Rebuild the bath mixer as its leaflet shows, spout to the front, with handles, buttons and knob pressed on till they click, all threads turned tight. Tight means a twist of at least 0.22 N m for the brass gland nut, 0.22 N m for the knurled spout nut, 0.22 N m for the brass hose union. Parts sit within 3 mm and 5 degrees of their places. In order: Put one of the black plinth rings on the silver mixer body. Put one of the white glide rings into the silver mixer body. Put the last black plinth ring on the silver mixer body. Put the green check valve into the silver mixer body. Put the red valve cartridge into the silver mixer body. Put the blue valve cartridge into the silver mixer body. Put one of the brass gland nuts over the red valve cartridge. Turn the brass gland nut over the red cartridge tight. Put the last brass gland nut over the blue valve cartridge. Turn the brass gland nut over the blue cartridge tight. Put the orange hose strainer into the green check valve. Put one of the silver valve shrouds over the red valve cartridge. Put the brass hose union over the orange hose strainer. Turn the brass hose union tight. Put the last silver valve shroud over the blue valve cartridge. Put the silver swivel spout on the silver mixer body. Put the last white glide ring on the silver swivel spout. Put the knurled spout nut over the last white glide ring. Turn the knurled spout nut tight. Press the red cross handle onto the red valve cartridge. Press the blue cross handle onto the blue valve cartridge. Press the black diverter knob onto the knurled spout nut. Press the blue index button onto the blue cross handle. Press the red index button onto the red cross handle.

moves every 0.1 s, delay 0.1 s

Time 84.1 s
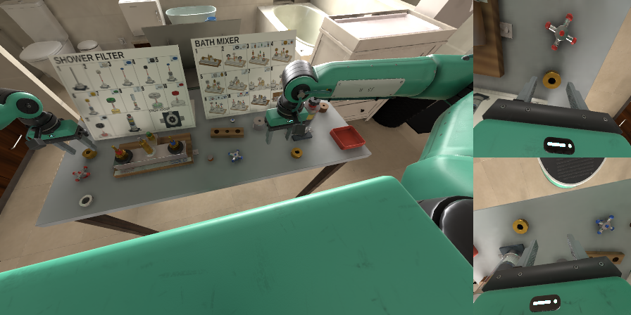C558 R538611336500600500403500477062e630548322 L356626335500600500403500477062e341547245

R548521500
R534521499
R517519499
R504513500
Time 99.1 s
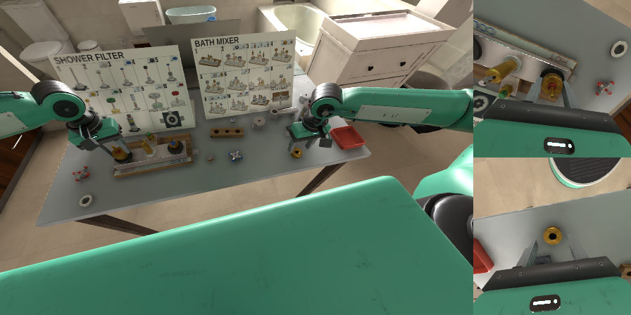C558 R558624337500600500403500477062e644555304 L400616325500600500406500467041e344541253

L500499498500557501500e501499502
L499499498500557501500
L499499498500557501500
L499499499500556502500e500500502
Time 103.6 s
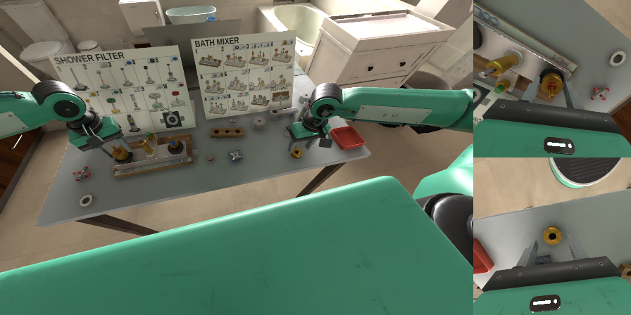C558 R558624337500600500403500477062e644555304 L400616325500600499428499430050e344541253

L500499499500444500500
L500499499501444500500
L501499499501444499500e500498500
L500499499501447499500
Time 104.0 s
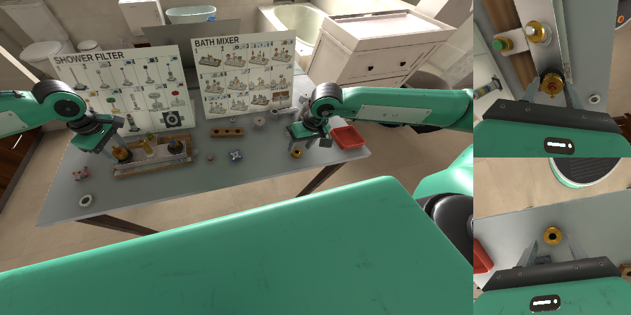C558 R558624337500600500403500477062e644555304 L400616325499600500502500400050e344540253

L500499499500466500500
hold
hold
L500499499500500500460
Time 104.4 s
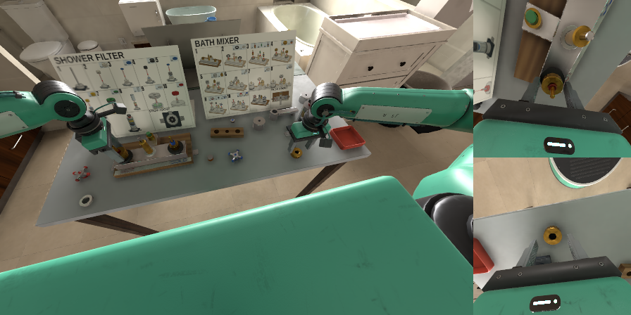C558 R558624337500600500403500477062e644555304 L400616325499600499542500409050e344540253

L500499499500500500460
L500499499501500500460
hold
L500499499500500500460
L500499500500500500490
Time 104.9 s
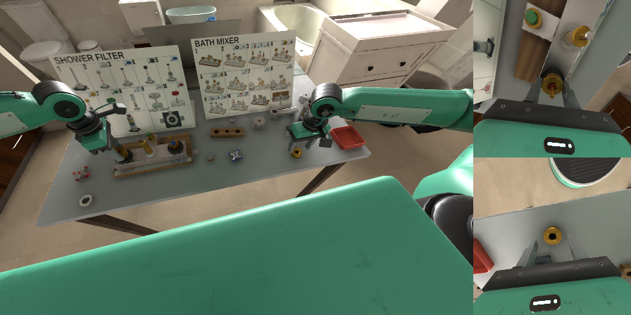C558 R558624337500600500403500477062e644555304 L400616325499600500542500409042e344540253

L500499500500504500490
L500499500500523500490
L500499500500544500500e500501501
L500499499500555500500
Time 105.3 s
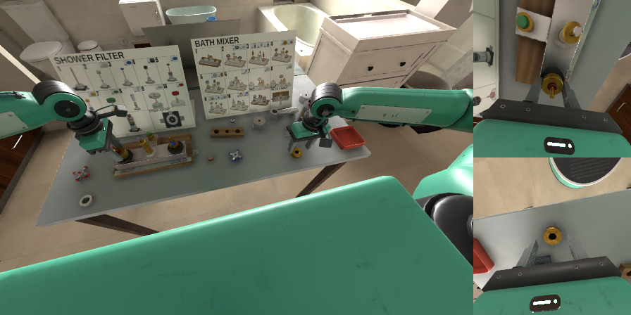C558 R558624337500600500403500477062e644555304 L400616325499600500521500402041e344541253

L500499499500556500500e502499503
L500499499500557501500
L500499499500557501500
L500499499500556501500e501502503
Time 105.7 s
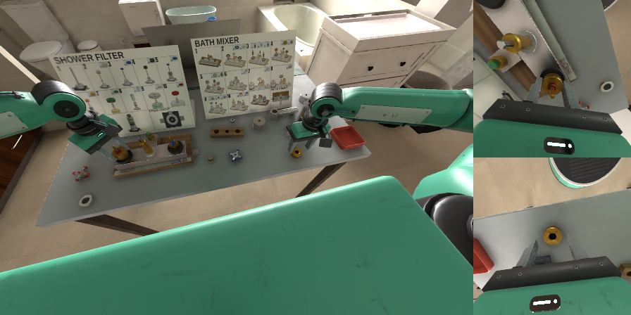C558 R558624337500600500403500477062e644555304 L400616325499600500442500419041e344541253

L500499499499556501500
L500499499499556501500e501499503
L500499499500557501500
L500499499500556501500e500499501
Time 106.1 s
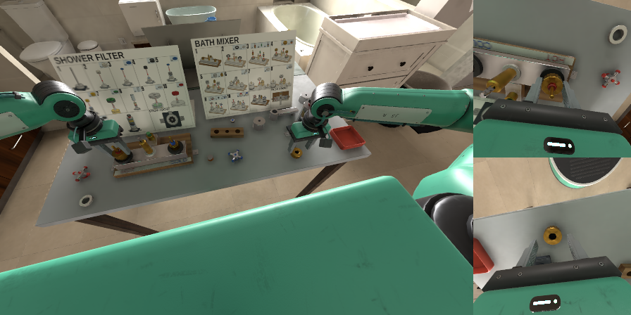C558 R558624337500600500403500477062e644555304 L400616325500600500401500487041e344541253

L499499498500557501500
L499499498500557502500
L499499499500556502500e501500503
L499499499500556502500
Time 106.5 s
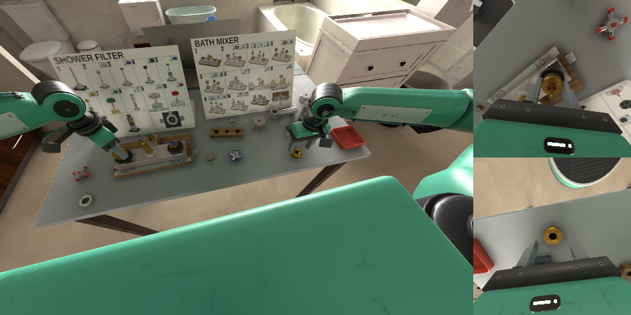C558 R558624337500600500403500477062e644555304 L400616325500600499431501572041e343542253

L499499499501556501500e501499502
L499499499501557501500
L498499499501557501500
L498499499501556501500e500501500
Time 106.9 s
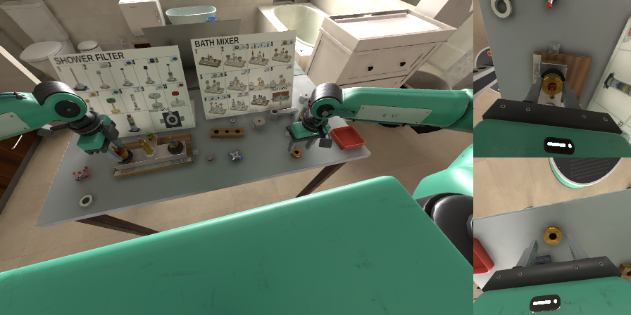C558 R558624337500600500403500477062e644555304 L400616325500600499506501600041e343543253

L498499499501556501500
L498499500501556501500
L499499500501556501500e501499502
L499499500501556501500
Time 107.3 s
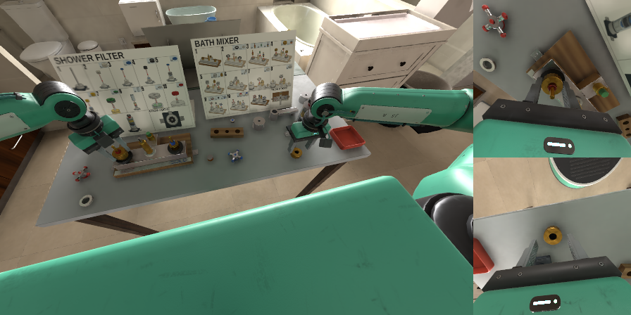C558 R558624337500600500403500477062e644555304 L400616325500600499578501563041e343543253

L499499500500556501500
L499499500500556501500e500500501
L499499500500553501500
L499499500500534501500
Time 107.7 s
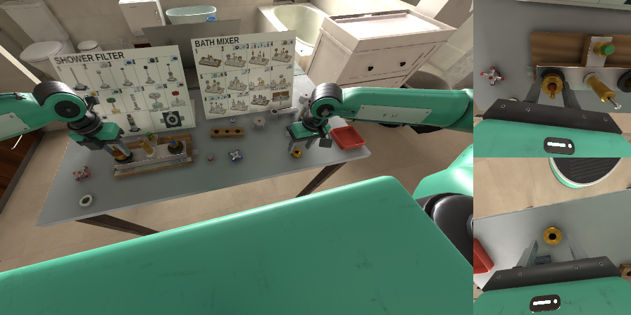C558 R558624337500600500403500477062e644555304 L400616325500600499599500487041e343543253

hold
L499499500501502500500
hold
hold
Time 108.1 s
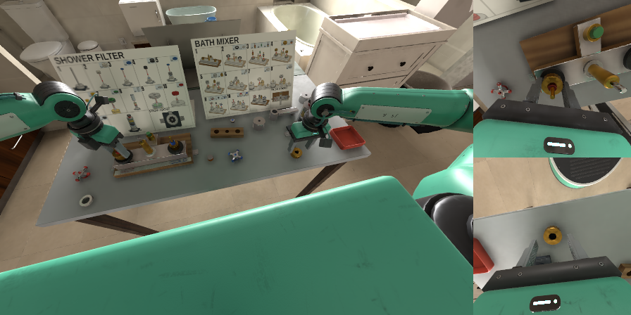C558 R558624337500600500403500477062e644555304 L400616325500600499597500476041e343543253

L499499500501478500510
L499499500501456500509e501496501
L499499500500446500500
L501499499500446500500
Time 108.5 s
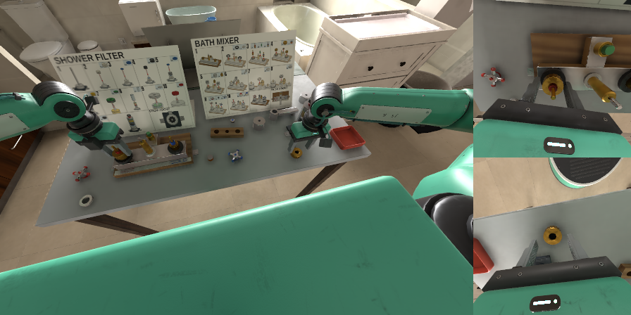C558 R558624337500600500403500477062e644555304 L399616325500600500599500515050e343543253

L501500499500446500500
L500499499501447500500e501498502
L500499499501447500500
L500499499500447500500
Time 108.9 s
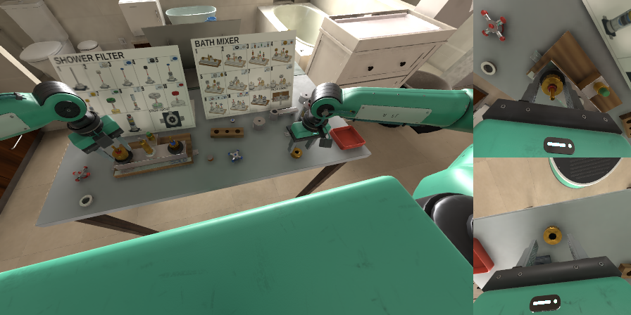C558 R558624337500600500403500477062e644555304 L400616325499600500550501587050e343543253

L500500499500448499500e501499502
L500499499501447499500
L501499499500447500500
L500499499500448500500e502498504
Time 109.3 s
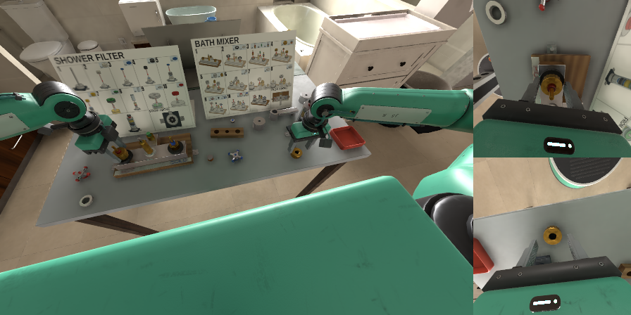C558 R558624337500600500403500477062e644555304 L400616325499600500484500599050e343542253

L500499499500447500500
L500499499501447499500
L500499499501448499500e501498501
L500499499500447500500
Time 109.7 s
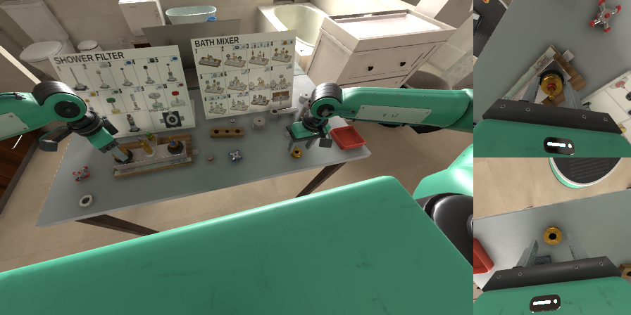C558 R558624337500600500403500477062e644555304 L400616325500600500414500552050e344542253

L500499499500447500500
L500500499500447499500e501500502
L500500499500447499500
L500499499500447500500
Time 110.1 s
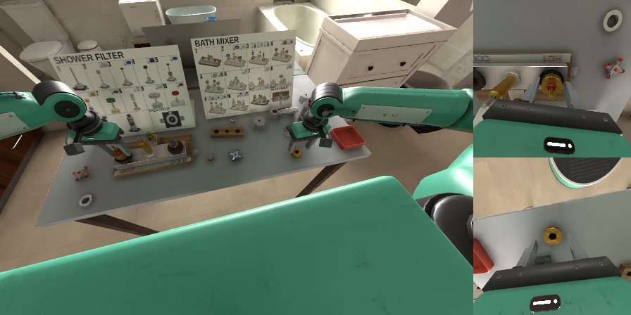C558 R558624337500600500403500477062e644555304 L399616325499600499401499486050e344541253

L500499499500447500500e500498501
L500499499501448500500
L501499499501447500500
L501500499501446499500e500498500
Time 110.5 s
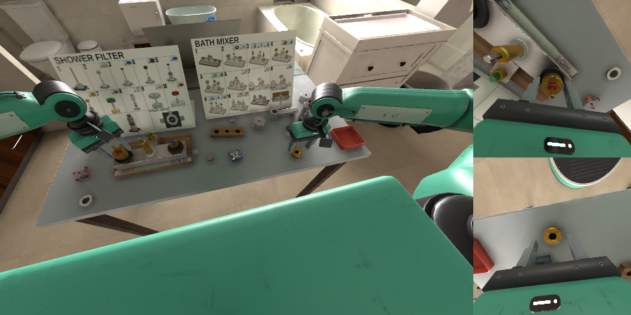C558 R558624337500600500403500477062e644555304 L400616325499600500439499421050e344541253

L500499499500448499500
L500499499500451500500
L500499499500468500500
hold
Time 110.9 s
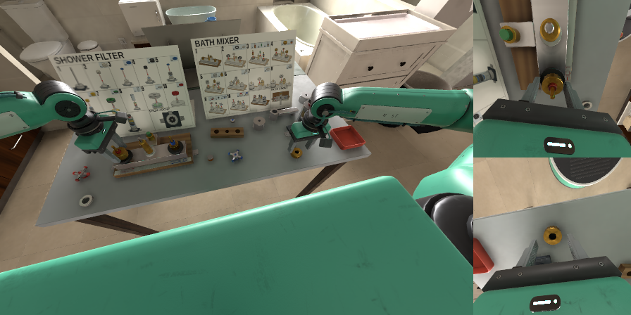C558 R558624337500600500403500477062e644555304 L400616325499600499507499400050e344541253

hold
L500499499501500500460
L500499499501500500460
L500499499500500500460
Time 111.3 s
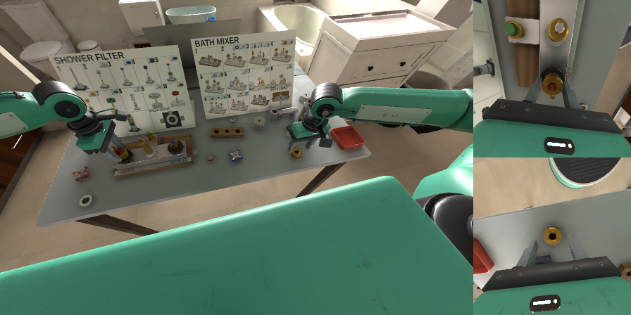C558 R558624337500600500403500477062e644555304 L400616325499600500512500401042e344541253

L500499499500500500490
L500499499500504500490
L500499499500522500490e501498502
L500499499500541500500
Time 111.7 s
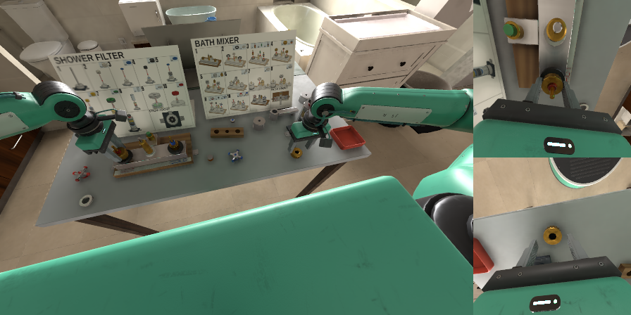C558 R558624337500600500403500477062e644555304 L400616325500600500498500400041e344541253

L500499499500550501500
L500499499500553501500e500500501
L500499499500553500500
L500499499499553500500
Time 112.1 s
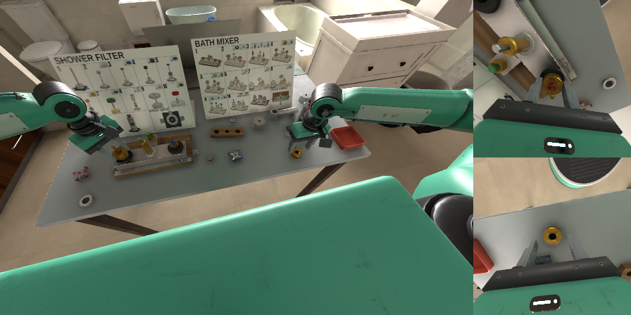C558 R558624337500600500403500477062e644555304 L400616325499600500437500422041e344541253

L500499499500553501500e502500504
L500499499500554501500
L500499499500552501500
L499499498499553501500e501500503
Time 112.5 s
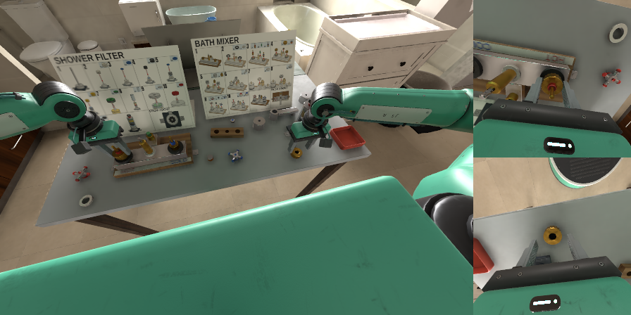C558 R558624337500600500403500477062e644555304 L400616325500600500401500489041e343542253

L499499498500553501500
L499499499500553501500
L499499499500553502500e501499503
L499499499500553502500
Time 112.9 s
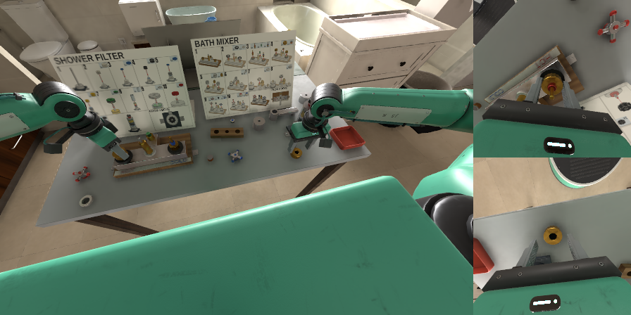C558 R558624337500600500403500477062e644555304 L400616325500600499421501562041e343543253

L499499499501553501500
L499499499501553501500e500498500
L499499499501553501500
L498499499501553501500
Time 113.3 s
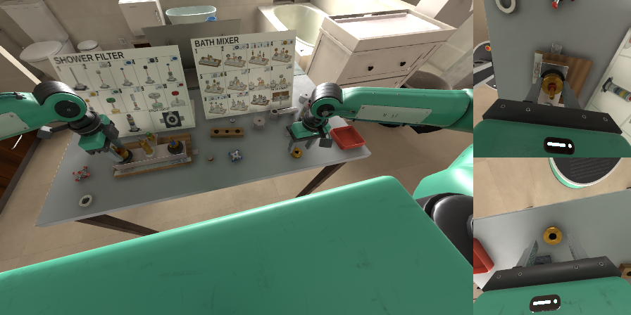C558 R558624337500600500403500477062e644555304 L400616325500600499487501599041e343542253

L498499499501553501500
L498499499501552501500e500499500
L499499500501552501500
L499499500500553500500
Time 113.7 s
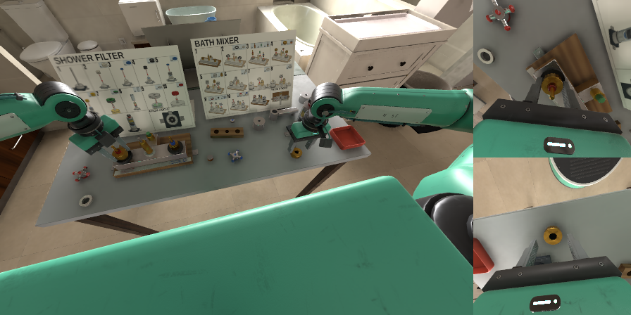C558 R558624337500600500403500477062e644555304 L400616325499600499568501574041e343543253

L499499500500553500500e501500502
L499499499500552500500
L500499499500491500500
hold
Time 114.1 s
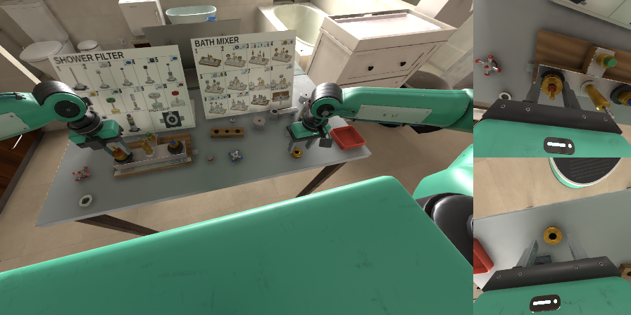C558 R558624337500600500403500477062e644555304 L400616325500600499593500537042e343543253

hold
hold
hold
R500507498
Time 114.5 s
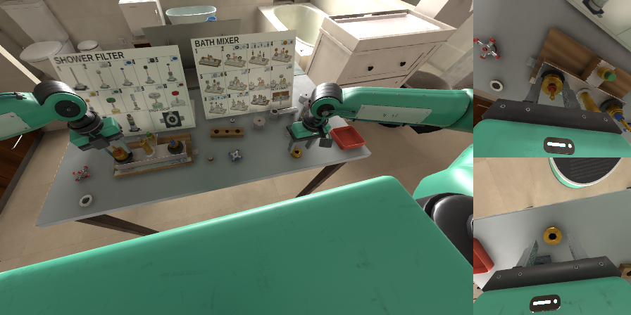C558 R558624337500600500403500477062e644555304 L400616325500600499587501550041e343543253

R500515498
R500517498
R500514498
R499507498
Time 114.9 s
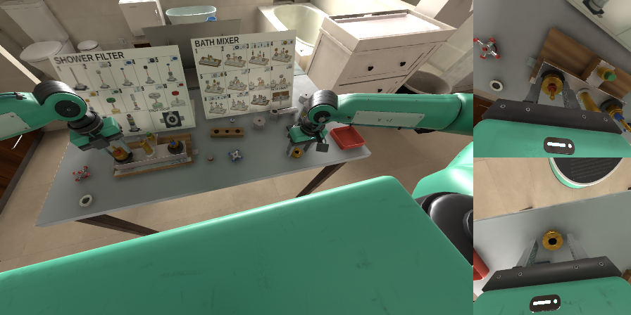C558 R558630336500600500403500477062e644557305 L400616325500600499587501550041e343543253

hold
R500499499
R500499499500500500460
R500499499500500500460
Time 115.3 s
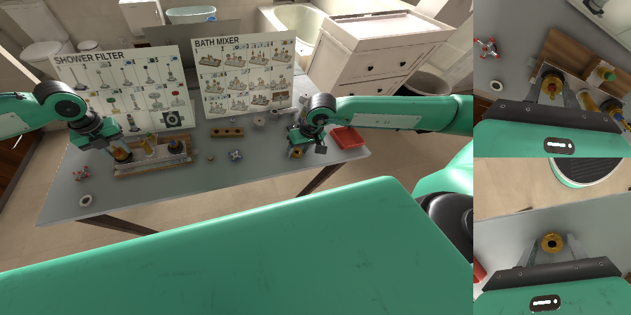C558 R558631336500600500403500477062e644557305 L400616325500600499587501550041e343543253

R500499499500500500460
R500500499500500500490
R500499499500500500490
R500499499500500500490
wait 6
R500499500
hold
hold
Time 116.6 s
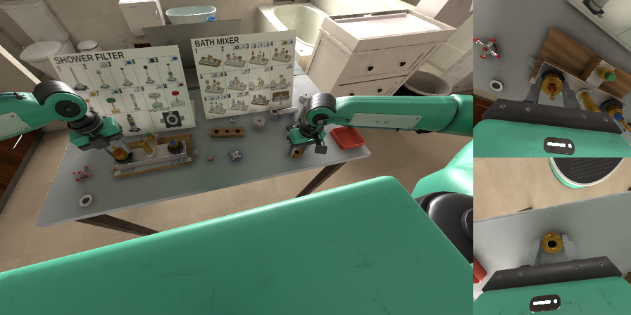C558 R558631336500600500403500477041e644557305 L400616325500600499587501550041e343543253

hold
L500499499500500500511
hold
hold
hold
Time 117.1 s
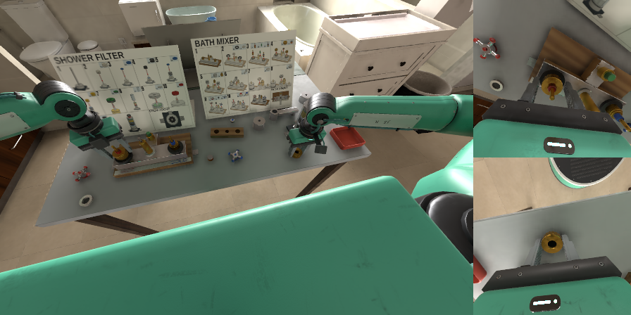C558 R558631336500600500403500477041e644557305 L400616325500600499587501550052e343543253

R498493499 L500493499
R494481499 L500482499501500500500
R482475499500497500500 L493473503
R463476499500492500500e475491535 L479470509501500500500e501496498
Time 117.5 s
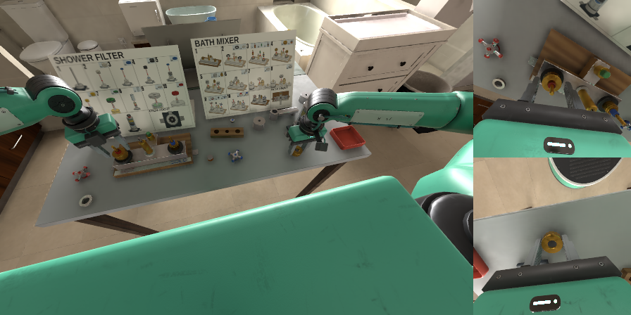C558 R554625336500600500403500475041e642555308 L399610326500600500587500550052e343542252

R449481499500489500500e462490548 L468482516e499495495
R443483499500489500500e454491550 L463506518e500499499
R444484499500490500500e452492546 L469520516e500505502
R445484498500489500500e450492542 L480518510
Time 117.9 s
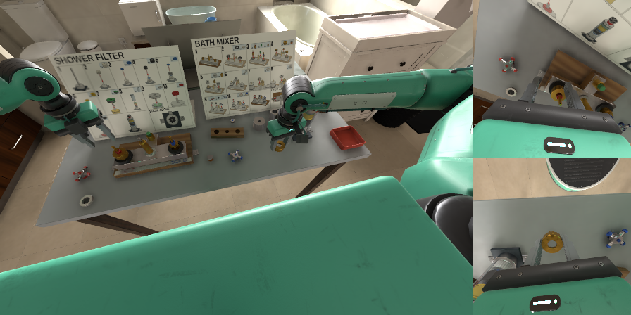C558 R535618336500600500407500462041e629552323 L387608332500600500586500550052e343541250

R445484497501489501500e448491537 L490511504
R445484497501489501500e445491533 L496504501
R446484498500489500500e443493529
R446484499500489500500e444493525
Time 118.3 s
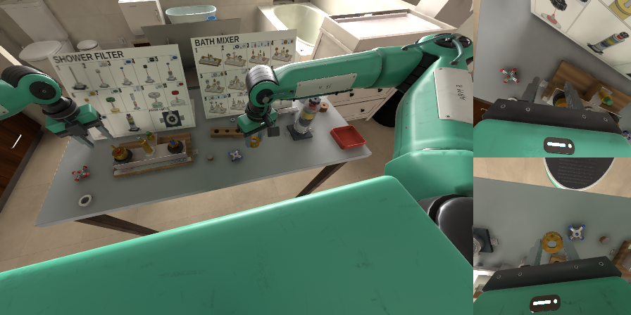C558 R509611335501600500416501446041e601547342 L382613334500600500587500550052e343543250

R445486499500489501500e443492520
R446485499500490501500e444491515
R446484498500489501500
R446483498501489501500
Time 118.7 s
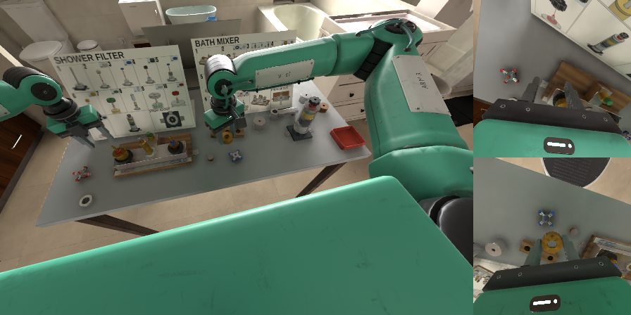C558 R485605335500600500425500433041e577544349 L382613334500600500587500550052e343543250

R446485498501489500500
R446485499500489500500
R445484499500489501500
R446484498500490501500e447493495
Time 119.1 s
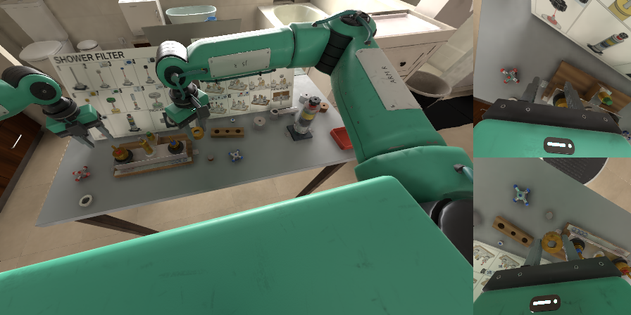C558 R462599334501600500437500422041e554541350 L383613334500600500587500550052e343543250

R451492498501490501500e450496493
R460505499501492501500e459503493
R474515499500494501500e474512496 L502499499
R489519500e488513499
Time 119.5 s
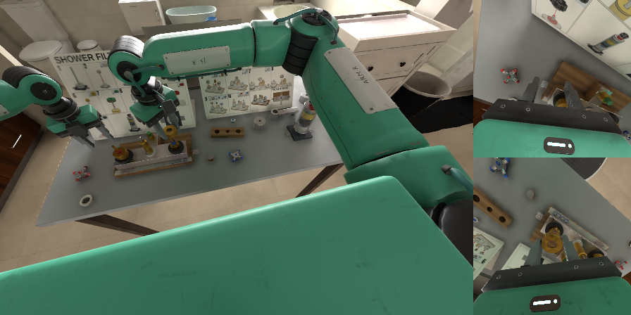C558 R445599334501600500446500416041e539541348 L383613334500600500587500550052e344543251

R500516501
hold
hold
R501499499
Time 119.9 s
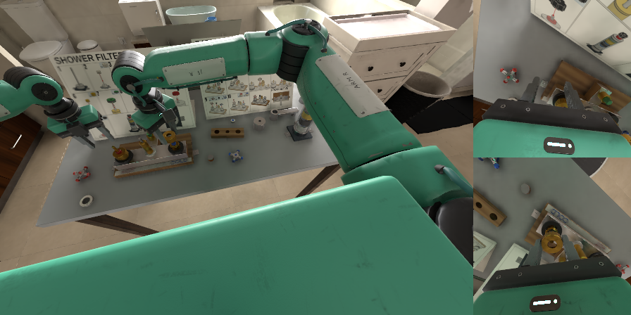C558 R444605334500600500448500415041e536545348 L383613334500600500587500550052e343543250

hold
hold
hold
R503499499
hold
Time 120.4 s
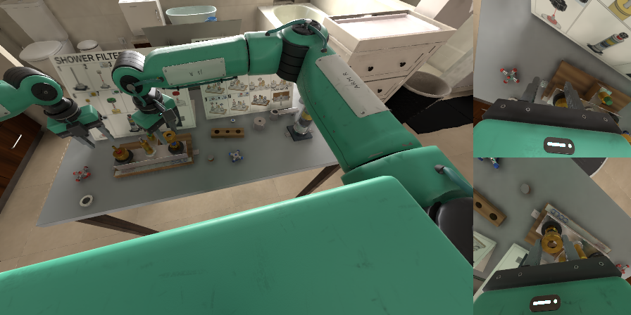C558 R444605334500600500448500415041e536545348 L383613334500600500587500550052e343543250

hold
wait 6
R501499500
R501501500
R502504500
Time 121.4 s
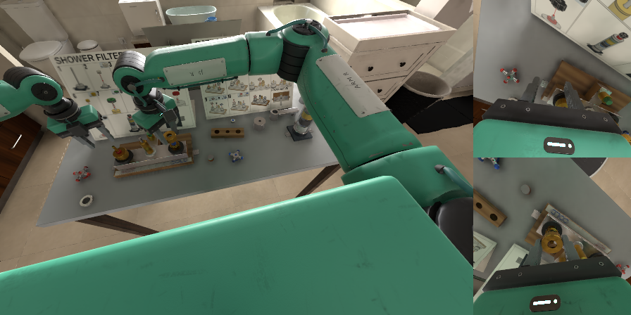C558 R444605334500600500448500415041e536545348 L383613334500600500587500550052e343543250

R502505500
R502504499
R501504499
R501504499
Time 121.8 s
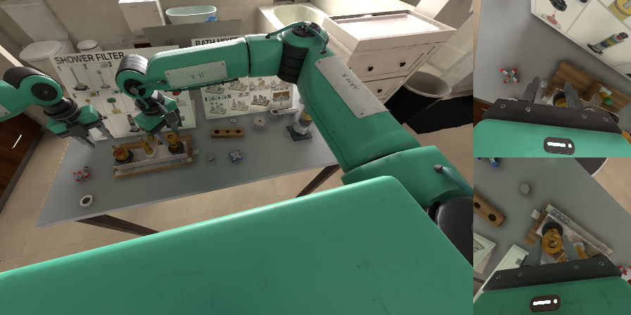C558 R444607334500600500448500415041e536546348 L383613334500600500587500550052e343543250

R501504499
R501504499
R501504499
R501504500
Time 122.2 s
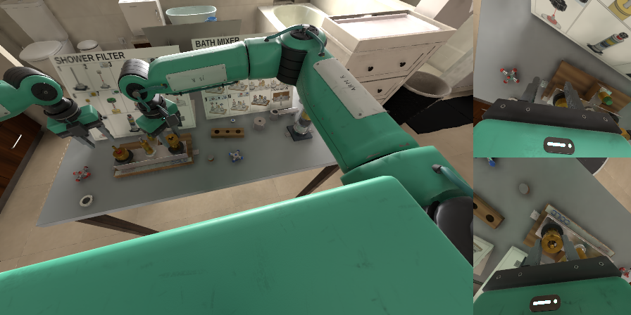C558 R444609334500600500448500415041e536547348 L383613334500600500587500550052e343543250

R501504500
R502505499
R502504499
R501504499
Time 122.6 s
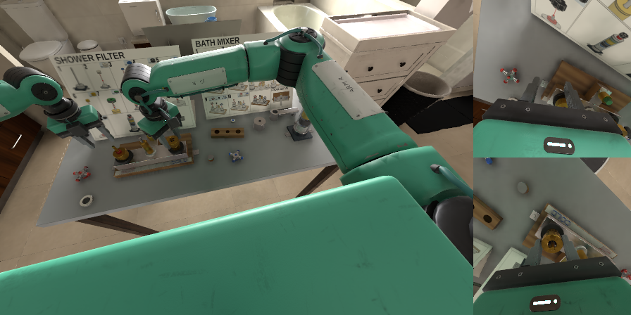C558 R444612334500600500448500415041e536548348 L383613334500600500587500550052e343543250

R501504499
R501505499
R502504499
R501503500
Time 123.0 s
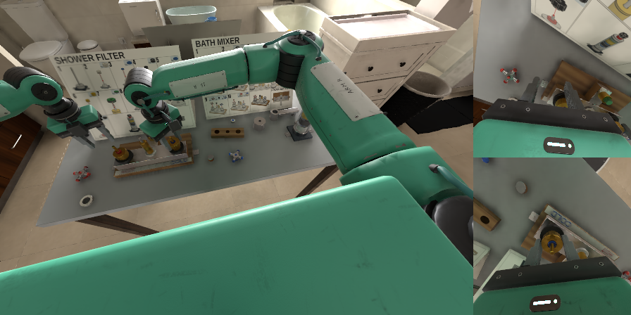C558 R444614334500600500448500415041e536550348 L383613334500600500587500550052e343543250

R501499499
hold
hold
hold
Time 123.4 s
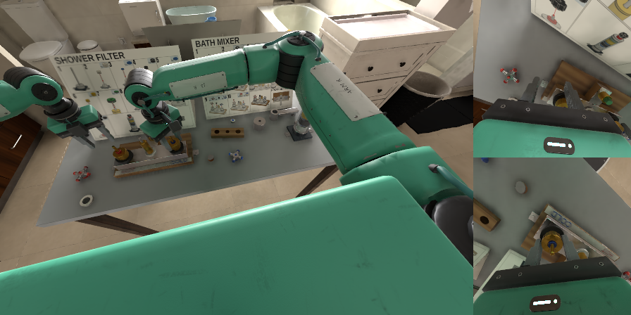C558 R444614334500600500448500415041e536550348 L383613334500600500587500550052e343543250

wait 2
R501499499501523500500
R501499499501546500500
R501499499501556500500
R501499499501556500500
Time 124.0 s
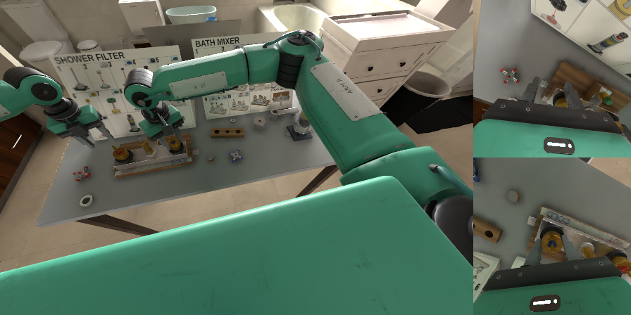C558 R444614334500600500417500444041e536549348 L383613334500600500587500550052e343543250

R501499500501556500500
R501499500501556500500
R501499500501556500500
R501499500501557500500
